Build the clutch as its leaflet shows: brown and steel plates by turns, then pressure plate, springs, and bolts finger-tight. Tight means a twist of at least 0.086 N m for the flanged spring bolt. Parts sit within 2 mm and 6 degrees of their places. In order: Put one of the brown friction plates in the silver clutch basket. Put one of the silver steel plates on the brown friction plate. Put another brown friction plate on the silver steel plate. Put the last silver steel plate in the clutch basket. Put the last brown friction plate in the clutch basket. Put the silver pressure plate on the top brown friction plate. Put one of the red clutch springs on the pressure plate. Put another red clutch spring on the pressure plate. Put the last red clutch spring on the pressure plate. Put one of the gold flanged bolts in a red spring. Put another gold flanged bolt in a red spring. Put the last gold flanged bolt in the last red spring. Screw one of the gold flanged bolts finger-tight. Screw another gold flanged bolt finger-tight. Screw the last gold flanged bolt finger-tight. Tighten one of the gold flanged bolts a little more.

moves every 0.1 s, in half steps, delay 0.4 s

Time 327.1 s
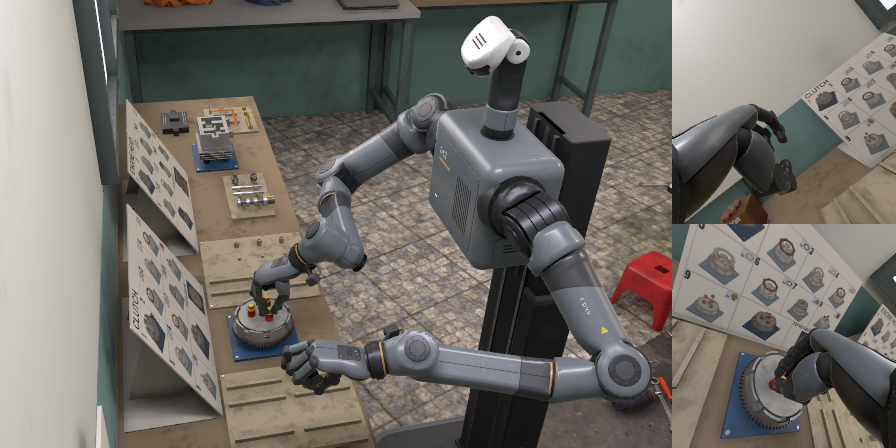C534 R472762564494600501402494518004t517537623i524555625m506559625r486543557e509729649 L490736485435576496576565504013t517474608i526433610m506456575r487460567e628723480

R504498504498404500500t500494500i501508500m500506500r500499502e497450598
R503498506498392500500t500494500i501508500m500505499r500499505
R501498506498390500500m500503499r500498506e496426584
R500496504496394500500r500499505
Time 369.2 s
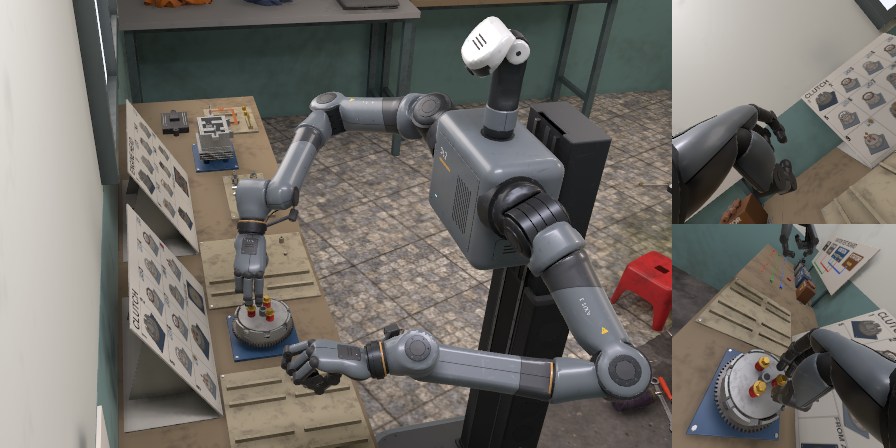C534 R463760571499600496501496400023t517527623i525567625m506566625r487540567e503698676 L490736485435576496575565504013t517474608i526433610m506456575r487460567e628723480

R498502498500440500500
R502500500502472500500
hold
hold
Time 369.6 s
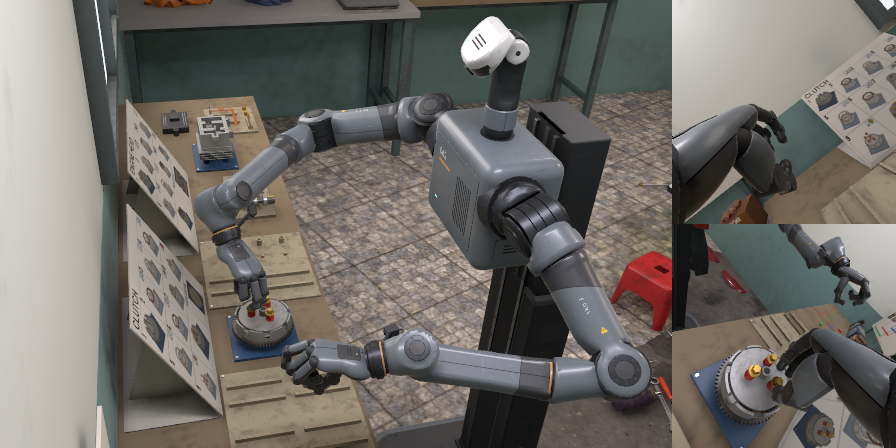C534 R461760569503600495566494425023t517527623i525567625m506566625r487540567e496701658 L490736485435576496576565504013t517474608i526433610m506456575r487460567e628723480

R500502500500500500500
hold
R500500500
R500502500500506500500t500501500i500499500
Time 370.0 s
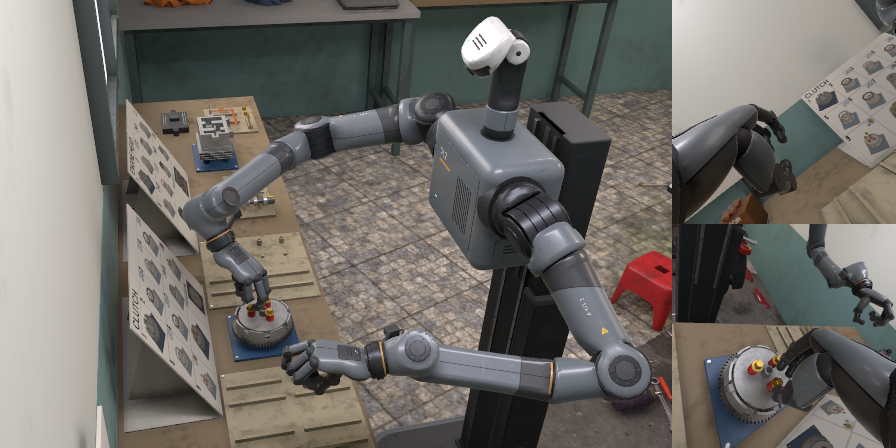C534 R461760569504600497579495439023t517527623i525567625m506566625r487540567e494701649 L490736485435576496575565504013t517474608i526433610m506456575r487460567e628723480

R500508500500522500500
R500512498500534500500m500499500
R500512500500538500500t501505499i500497499m500497499r500500499e508502539
R502508500500534500500t500503500i500496500m500496500r500500501e507498535
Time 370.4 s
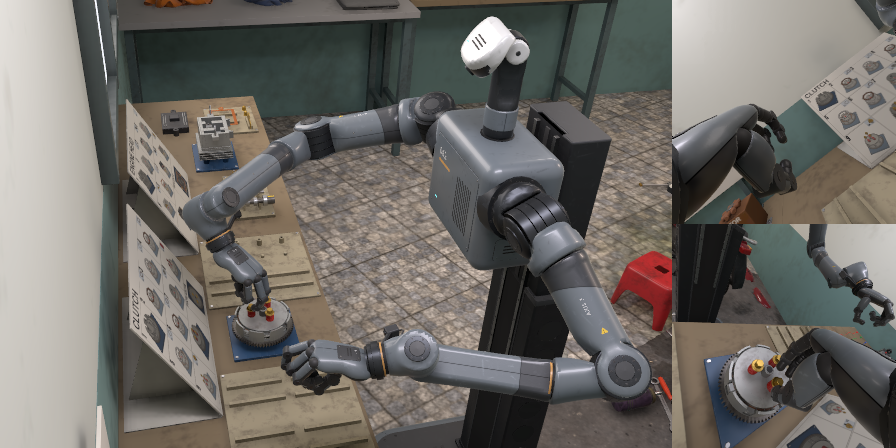C534 R461761569504600497578495438023t517527623i525567625m506566625r487540567e494701649 L490737485435576496576565504013t517474608i526433610m506456575r487460567e628723480

R502504500t500504500i500496500m500495500r500500501
R500500500498504500500i500496500m500496500
R500500500t500503500i500495500m500495500
R500500500500500500500t500504500i500496500m500495500r500500499
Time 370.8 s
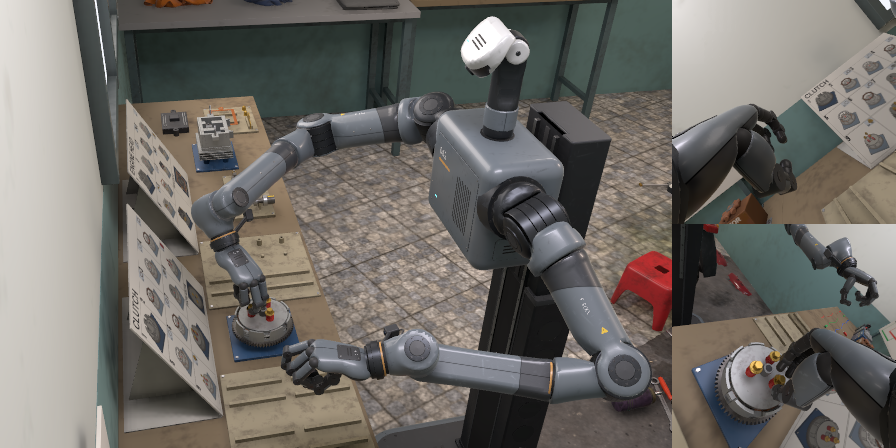C534 R461763569503600496561495421018t517530623i525564624m506564624r487540566e496702655 L490736485435576496576565504013t517474608i526433610m506456575r487460567e628723480

Rt500499500i500496500m500501500
Ri500495500m500501500
Ri500495500
Rt500501500m500499500
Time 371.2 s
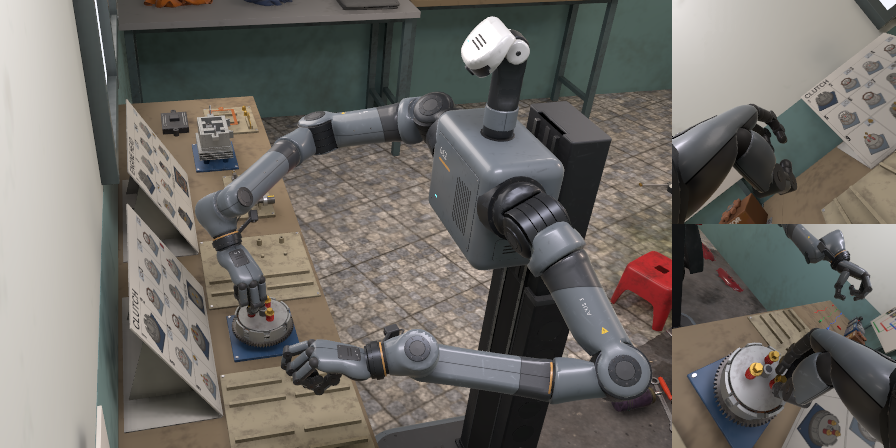C534 R461763569503600495557494418011t517532623i525560624m506560625r487540567e496703658 L490736485435576496576565504013t517474608i526433610m506456575r487460567e628723480

Rt501508498i500496498m500496498r500500499
R498502502500506500500t501509498r500500498
R500502502500520500500t500507499m500497499r500500498
R500502500500540500500i500496499m500496499r500500498
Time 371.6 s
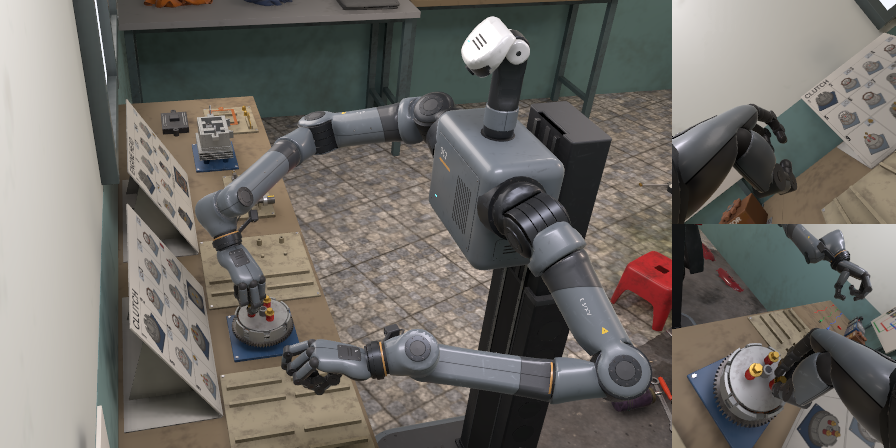C534 R461763569503600496557495418010t517531623i524555625m506560625r487540566e496702657 L490736485435576496575565504013t517474608i526433610m506456575r487460567e628723480

R500504500500564500500t501506498i500495498m500495498
R502504500502580500500t501508498m500494498r500501498
R502506500500584498500t502509497i500494498m500493497
R502506498498582498500e528514545
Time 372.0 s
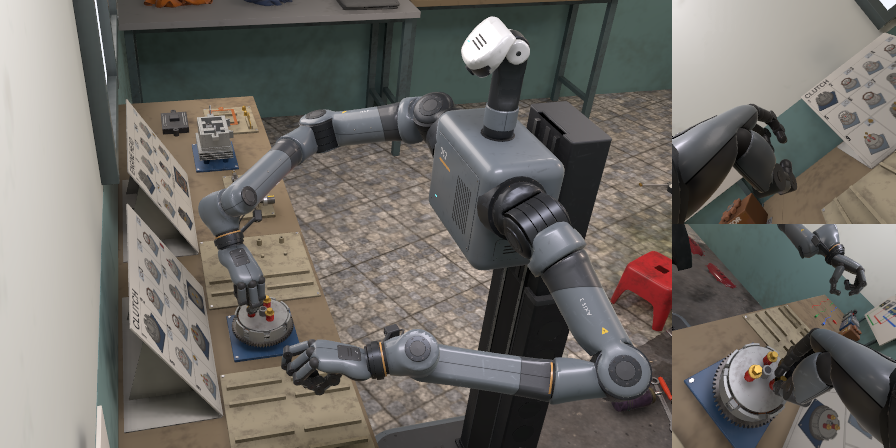C534 R461763569502600496548495412006t517535623i524555624m506559624r487540564e497702660 L490736485435576496575565504013t517474608i526433610m506456575r487460567e628723480

R502504498500580498500t503511497i499494498m500492497r500500499
R502504498500580498500t504513496e529556513
R502504498500584500500t503514496i499493498r500500498
R502504498500586500500
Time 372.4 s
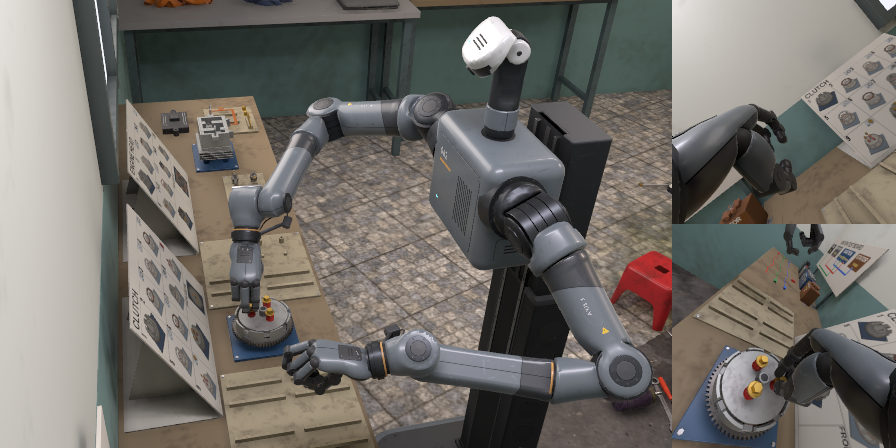C534 R462763568499600496491496400005t515535623i524554624m506559625r487541562e501700672 L490736485435576496575566504013t517474608i526433610m506456575r487460567e628723480

R500504498500580500500t504516495i499492497m500490496
R500504498500570500500t505517494m500489495
R498506500500558498500t505519494i499492497m500488495r500500499
R498506504500548498500
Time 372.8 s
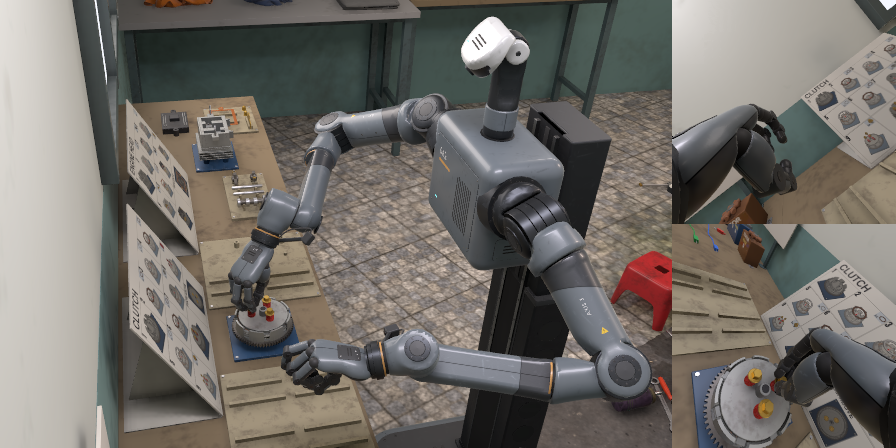C534 R462763568497600497435495424005t514535623i524553625m506559625r487541561e507711675 L490736485435576496576565504013t517474608i526433610m506456575r487460567e628723480

R498506504502544498500t502518493i499493497m500487495r500501499e497518466
R498508504502542498500t503520492i499493497m500486494r500501499
R497508506502542498500
R497508506502544498500t504522491i499493497m500484493r500500499
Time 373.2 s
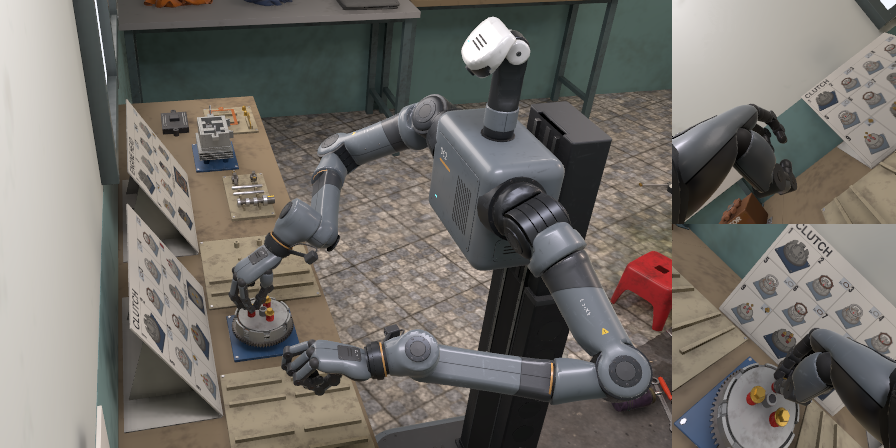C534 R462763567495600497407494463001t517537623i524549623m506560625r487541560e510722667 L490736484435576496575565504013t517474608i526433610m506456575r487460567e628723480

R497508506502544496500e492506459
R497508506500540496500t504524490i499492496m500483492r500500499e491500463
R499510506502526498500
R501510506502512498500t505526489i499491496m500482492r500501499
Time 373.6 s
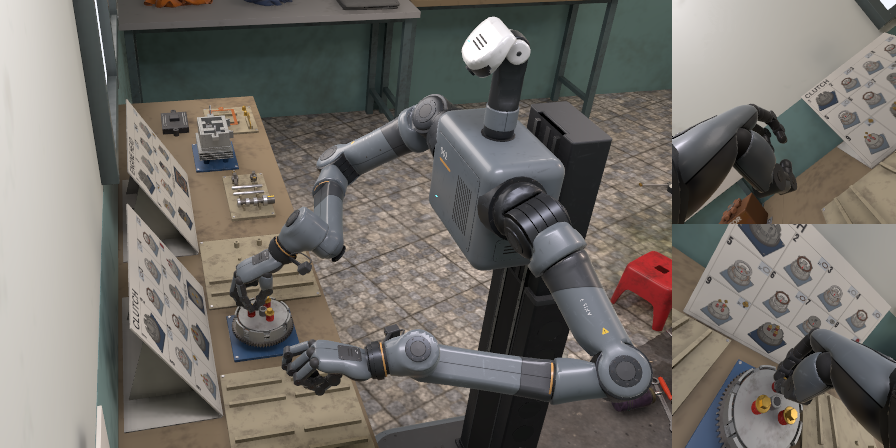C534 R462763566494600499400494494000t516538623i524548623m506560626r487542559e509726659 L490736484435576496575565504013t517474608i526433610m506456575r487460567e628723480

hold
R501510508
R500500502500500500500m500481490r500500499
hold
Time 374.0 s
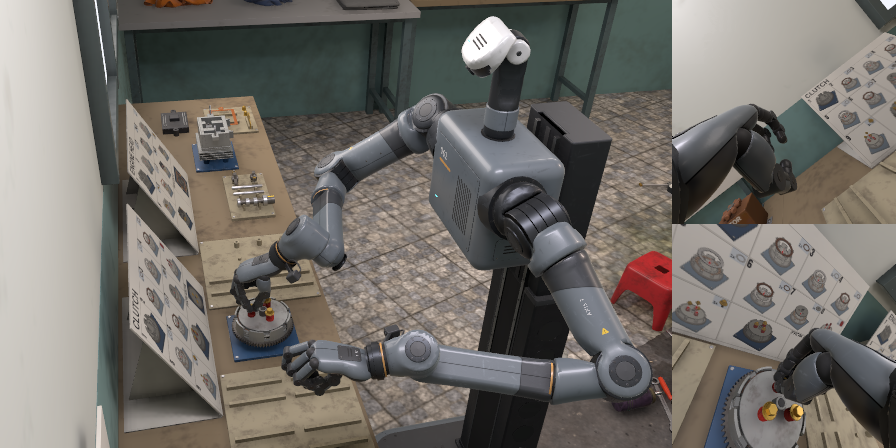C534 R461763566494600500402494516000t516538623i523547623m506560626r487542558e508727651 L490737484435576496575565504013t517474608i526433610m506456575r487460567e628723480

hold
hold
R500500500500500500500
hold
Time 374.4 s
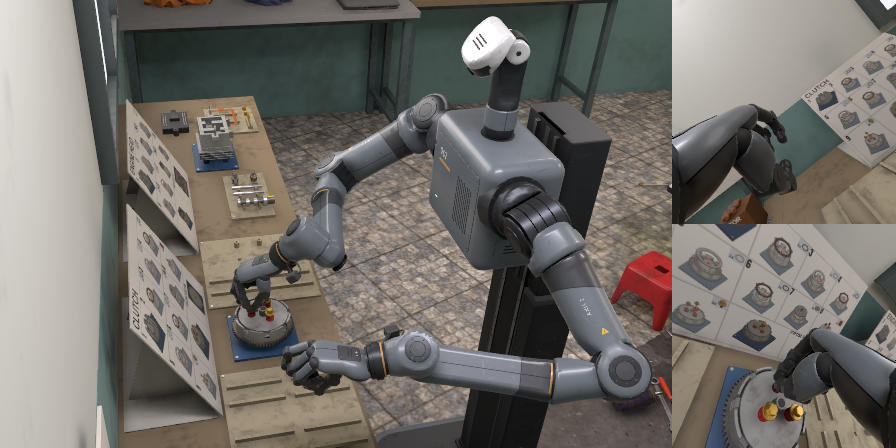C534 R461762566493600500402493517000t516539623i524548623m506560626r486543557e508727651 L490737485435576496575565504013t517474608i526433610m506456575r487460567e628723480

R502500502t504525489i499489495m500481491
Rt503522489i499489495
hold
hold
Rt503519490i499491495m500487493
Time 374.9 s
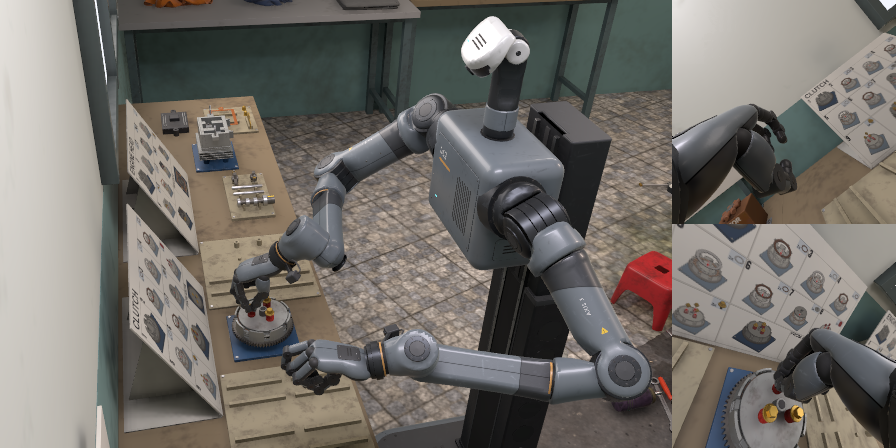C534 R461762566493600500402493517000t516541622i524549624m506557625r486543556e508727651 L490736485435576496576565504013t517474608i526433610m506456575r487460567e628723480

R505508507t500507496i500497499m500494498
R505512509502502496500t499497499i500503501m500501500
R505514509503502494500t499496500i500504501
Rt498495500i500504500m500501499
Rt498494501i500504500m500500499
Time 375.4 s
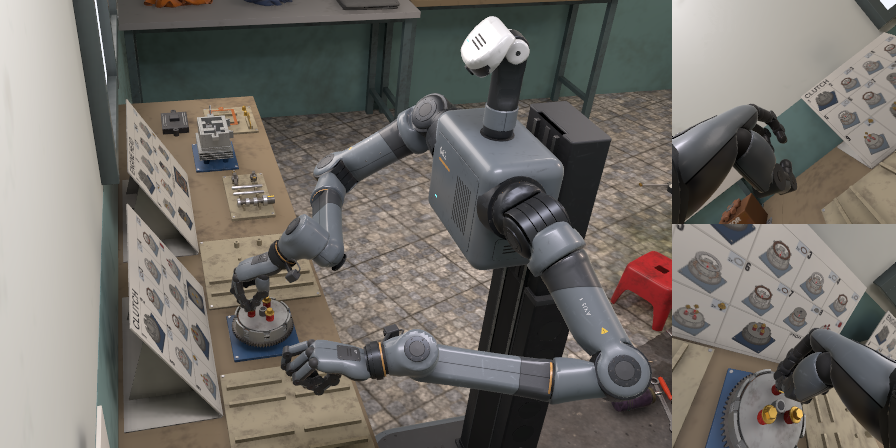C534 R461762566493600500402493517000t516541622i524549624m506556625r486543556e508727651 L490737485435576496576565504013t517474608i526433610m506456575r487460567e628723480

R503510508t498493501i500504500m500502499
Rt498485503i501512501m500508500r500498504 L498500502
Rt498484503i501511500m500509499r500499505
Rt500490502m500506500r500500506
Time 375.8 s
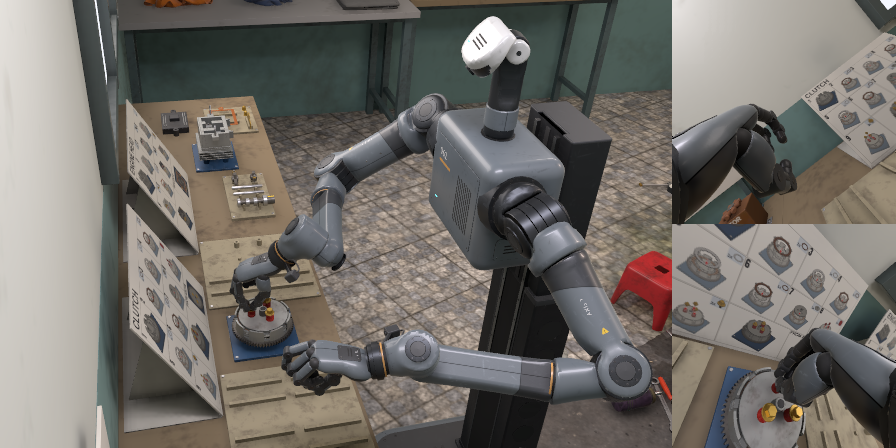C534 R461762566494600500402494517000t517540620i524554624m506559625r486543556e508727651 L490737484435576496575565504013t517474608i526433610m506456575r487460567e628723480

R500500498t501499501m500501500r500499506 L502500500
Rm500498500
Rt502503500m500498500r500499503
R500496500t501502500r500500502
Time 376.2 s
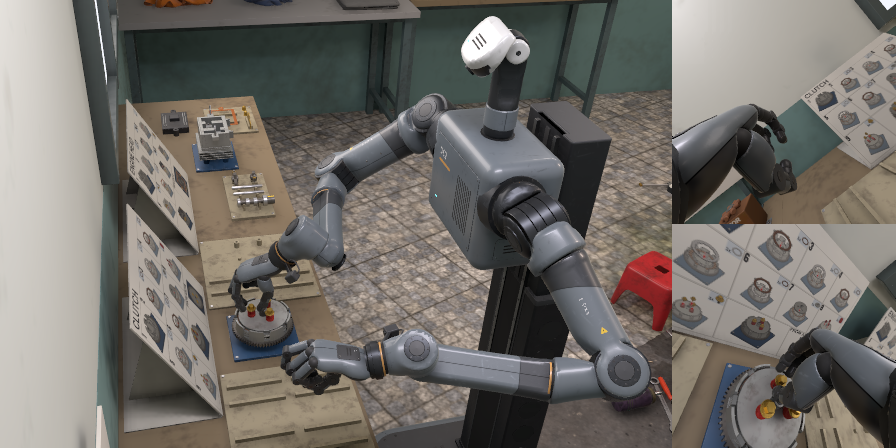C534 R461763567495600501402495517022t515527623i525564625m506566624r487541560e508728651 L490737485435576496575565504013t517474608i526433610m506456575r487460567e627723480

R500494500i500499500
R500492500
R500490500
R500492500
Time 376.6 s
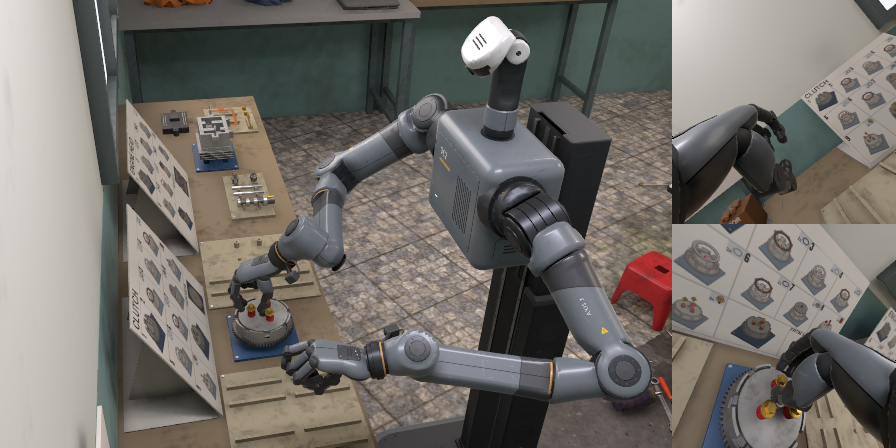C534 R461763567495600501402495518024t517526624i525567625m506566624r487540566e508728651 L490737485435576496575565504013t517474608i526433610m506456575r487460567e628723480

hold
hold
R502492500500484500500
R502484500500464500500
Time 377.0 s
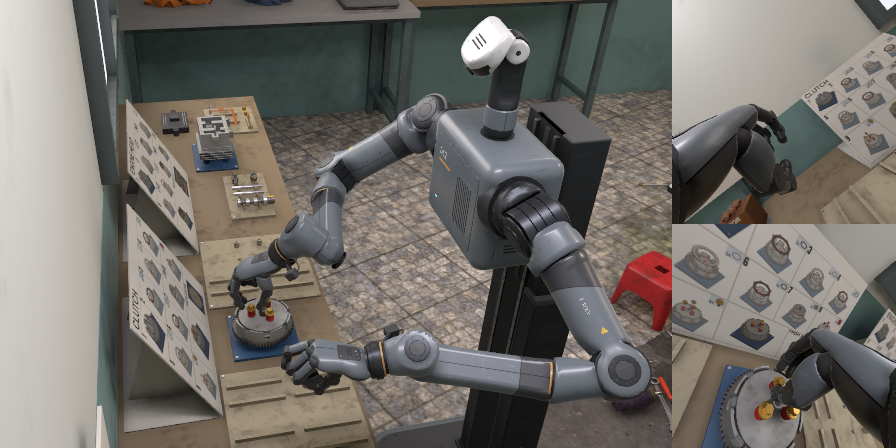C534 R461762567495600501402495517023t517527624i525566625m506566624r487541567e508727651 L490737485435576496575565504013t517474608i526433610m506456575r487460567e628723480

R504488502500438500500e498472564
R508494503498414500500e502460585
R514496503498402500500e506452587
R518496500498400500500e503446575
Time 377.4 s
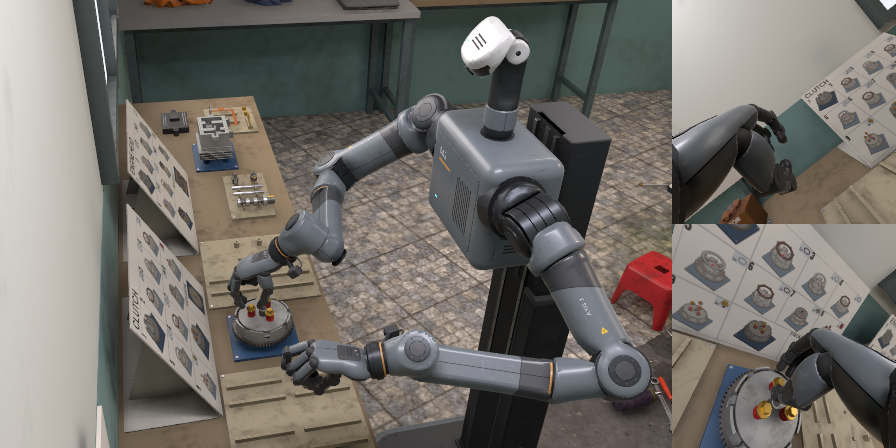C534 R461760567495600501400495509023t517527624i525566625m506566624r487541567e508727652 L490737485435576496576565504013t517474608i526433610m506456575r487460567e628723480

R520498498498400500500e497440556
R522500498498402500500e488432537
R518500498496406500500e482432518
R516500500498412500500e476442498
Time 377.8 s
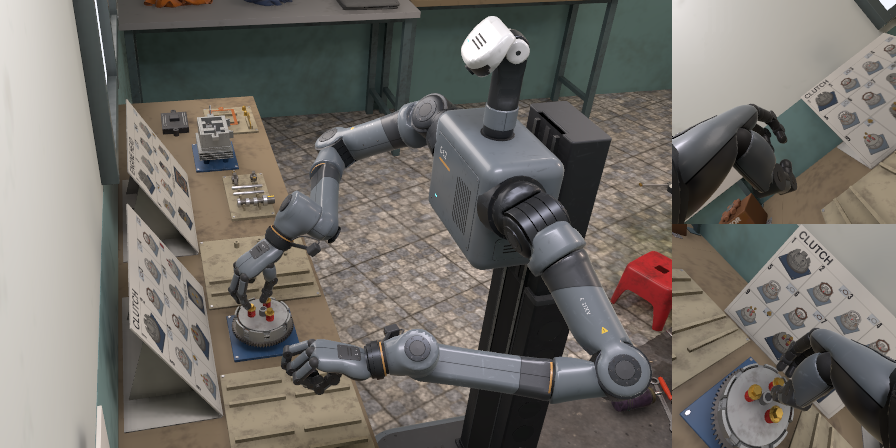C534 R464759567496600498416496447023t517527624i525566625m506566624r487541567e508719668 L490736485435576496575565504013t517474608i526433610m506456575r487460567e628723480

R514500499498414500500
R512502497500414498500
R511502495500410498500
R508502497498404498500
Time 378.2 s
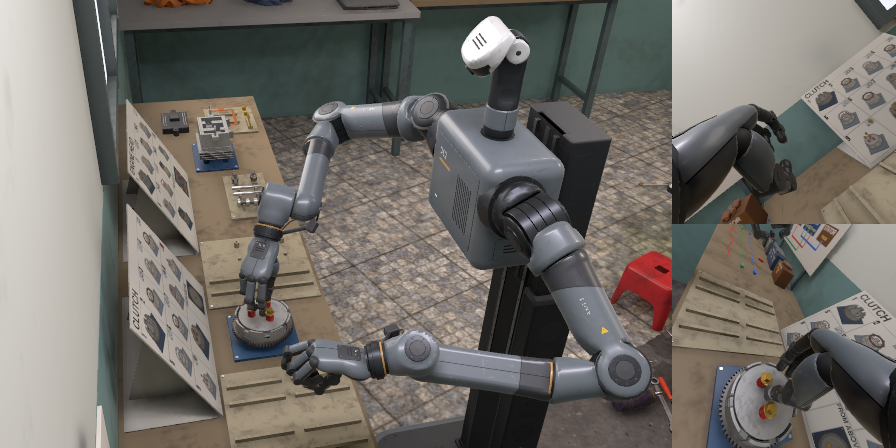C534 R468759567498600496473495404023t517527624i525566625m506566624r487541567e506705676 L490737485435576496575565504013t517474608i526433610m506456575r487460567e628723480

R506502497498408498500
R502502496500422500500
R500502498500444500500
R500500500500474498500
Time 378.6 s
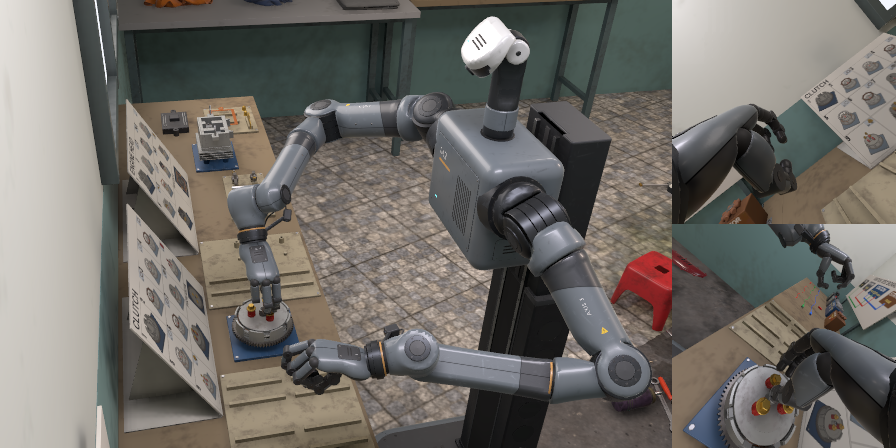C534 R471760566501600496539496408023t517527624i525566625m506566624r487541567e500700669 L490736485435576496575565504013t517474608i526433610m506456575r487460567e628723480

hold
hold
hold
hold
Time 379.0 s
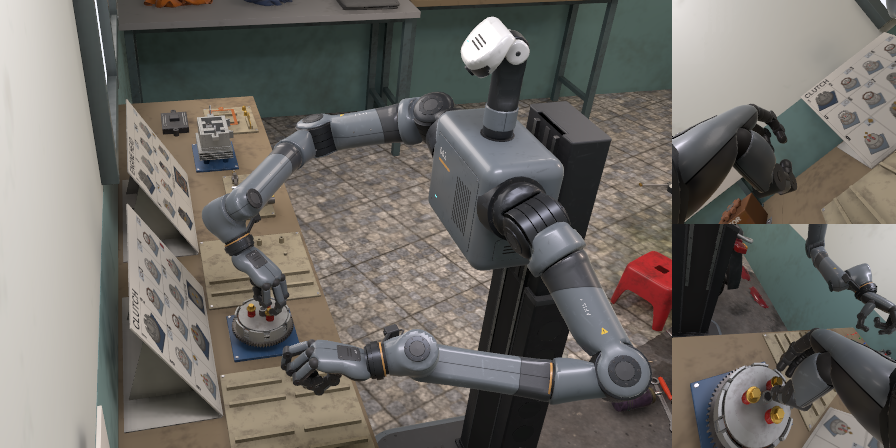C534 R471761566504600496579494438023t517527624i525566625m506566624r487541567e495702654 L490737485435576496576565504013t517474608i526433610m506456575r487460567e628723480

R500506498502488500500
R498510498500474502500
R498512498500470500500t500505499i500498500m500498500r500500499
R500510500500474500500t500502500r500499500
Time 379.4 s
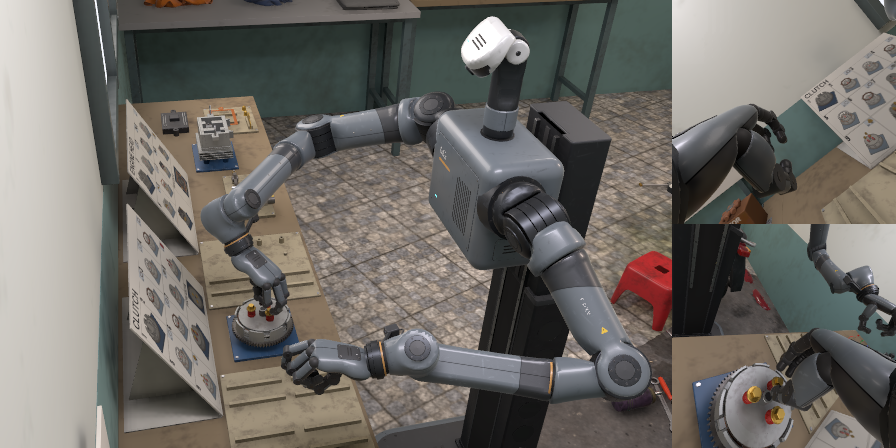C534 R471761566505600496579494439023t517527624i525566625m506566624r487541567e495703653 L490736485435576496575565504013t517474608i526433610m506456575r487460567e628723480

R500506500500484500500t500504500i500495500m500495500
Rt500503500i500495500
Rt500504500i500495500m500495500
Rt500504500i500495500m500495500r500501500
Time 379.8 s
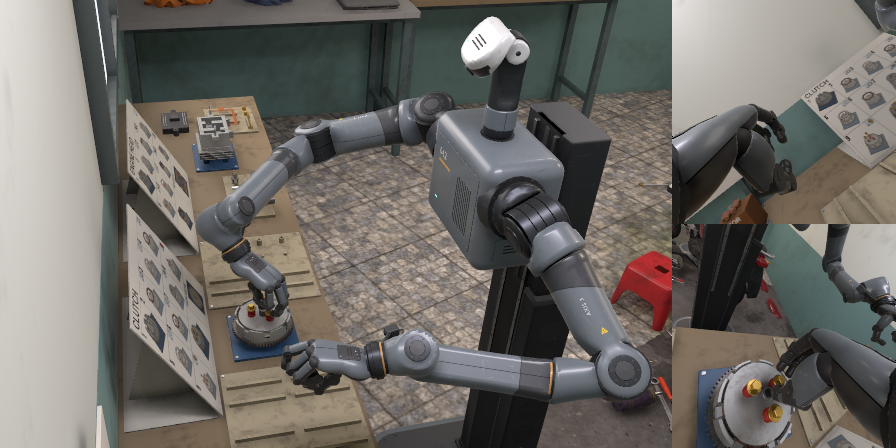C534 R471763566505600497588494454020t517529623i525565625m506565624r487540566e495703647 L490737485435576496576565504013t517474608i526433610m506456575r487460567e628723480

Rt500504500i500495500m500495500
Rt500504500i499495500m500499500
Rt500499500i499494500m500501500
Rt501507498i500496498m500496498r500500499
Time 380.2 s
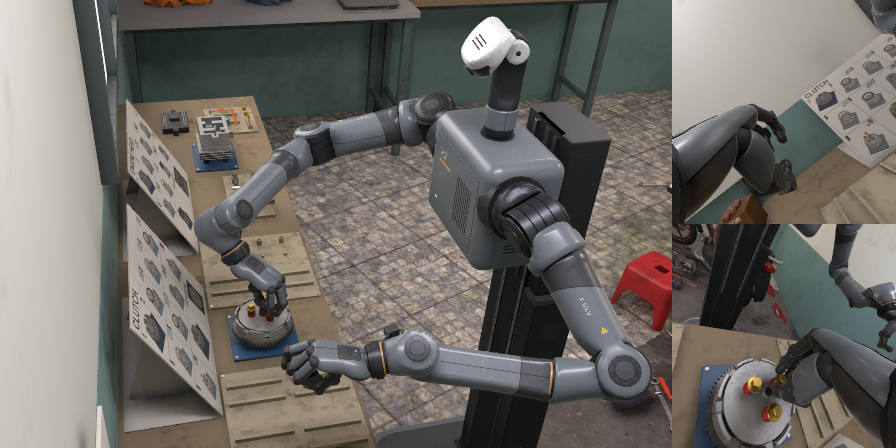C534 R471763566505600498591494458012t517532623i525560625m506561625r487540567e494703645 L490737485435576496575565504013t517474608i526433610m506456575r487460567e628723480

Rm500495498r500500498
R498502502500502500500t501509498i500495498m500493498r500500497
R500502502500516500500t500509497m500493497r500500497e500494518
R500502500500534500500t500510497i499493498m500492497
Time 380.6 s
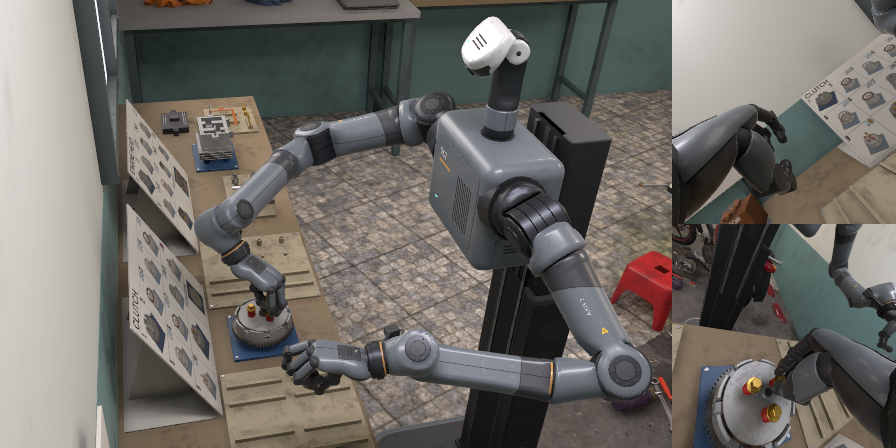C534 R471763566505600498590494458008t517534624i524556626m506559625r487541567e494703645 L490736485435576496575565504013t517474608i526433610m506456575r487460567e628723480

R500504502500558500500t501511497r500500498
R502504502500578500500t502512496m500491496
R502504500502586500500t503513496
R500504500502588500500t504514496i500494498m500489496r500501499e525488579
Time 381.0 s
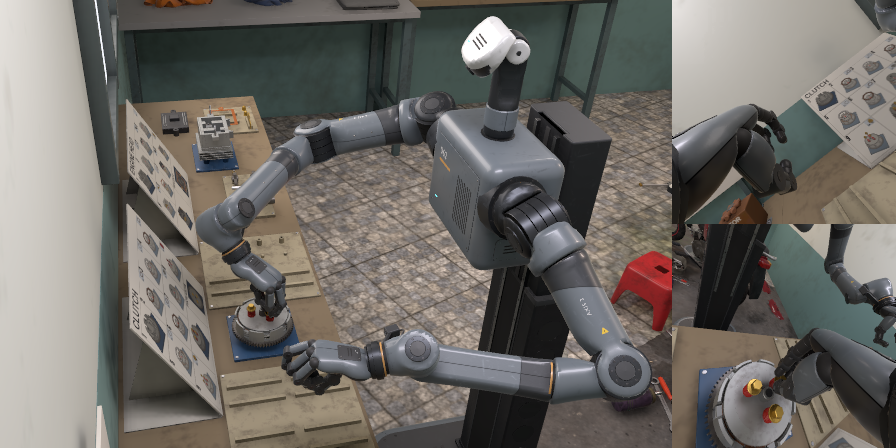C534 R471763566505600497587495450005t517536623i524555625m506559625r487541563e494703647 L490736485435576496575565504013t517474608i526433610m506456575r487460567e628723480

R500504500500588500500
R502506500498586498500t505516495i499493497m500488495r500501499e529500559
R502506500498584498500t505517494i499492497r500500499e536532546
R504504500500584498500t506518493
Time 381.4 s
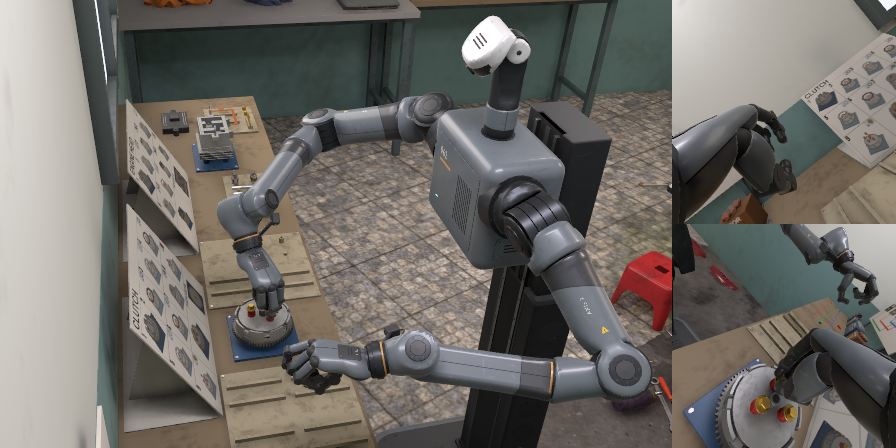C534 R472763566502600496545496411004t515536623i524554625m506559625r487541562e498703662 L490736485435576496575566504013t517474608i526433610m506456575r487460567e628723480

R502504498500578498500t507519493i499491496m500488494r500500499
R502504498500570500500t507520493i499490496m500486494r500500499
R502502498500560500500t508521492r500500498
R500502500500550498500t506523491
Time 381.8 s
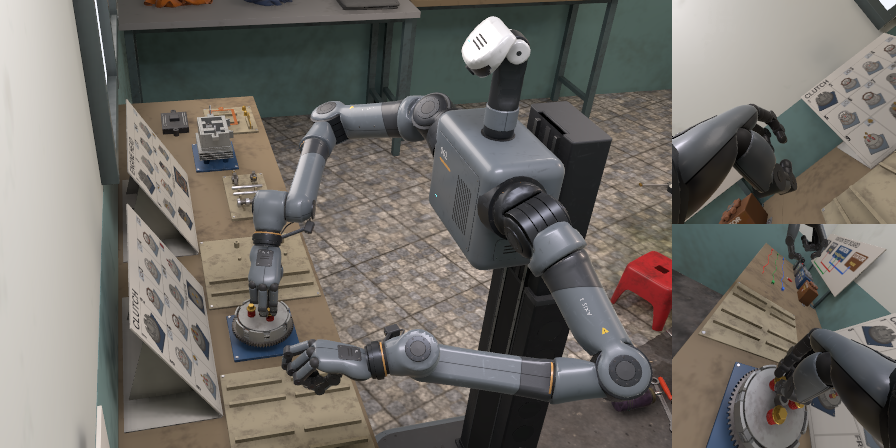C534 R472763565499600495483495402004t514536623i524555625m506559625r487542561e504704675 L490736485435576496575565504013t517474608i526433610m506456575r487460567e628723480

R498504502500544498500t502520492i499490496m500485493r500501499
R498506504500542498500t501522491i499490496r500501499
R498506504500542498500
R495506506502544498500t501523490i499490496m500483492 L498500502
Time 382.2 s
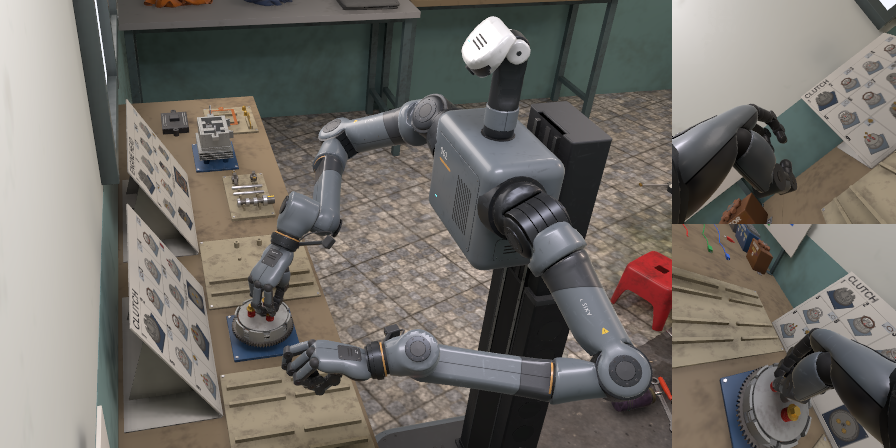C534 R472763564496600496439494421001t519539623i524552624m506559626r487542559e510716675 L490737485435576496575565504013t517474608i526433610m506456575r487460567e628723480

R495506506502544498500t501524489i499489495m500482491r500500499
R495508508502542498500m500482491
R497508510502528498500t502523489
R499506512502512498500
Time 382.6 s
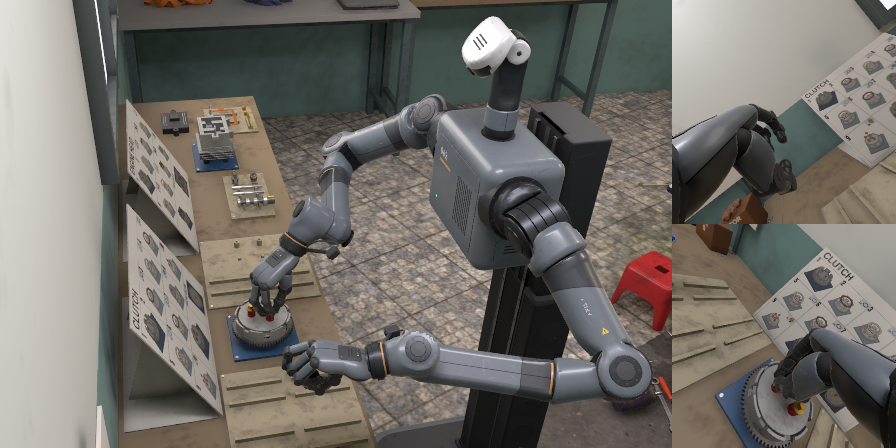C534 R473763564495600496417494444000t519541623i524551624m506560626r487542558e512723670 L490737485435576496575565504013t517474608i526433610m506456575r487460567e628723480

hold
hold
R500500504500500500500
hold
